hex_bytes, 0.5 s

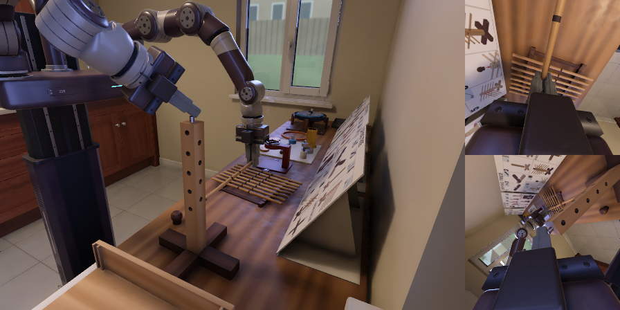R -78 100 492, 55 59 59, -58 78 -24, 0. L 73 323 760, 6 100 -1, -87 6 49, 9. Base. Camera 469, 1 37 93, 100 -2 0

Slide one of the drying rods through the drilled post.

800800800800800800FF38087F98147E3821829FFF800800800
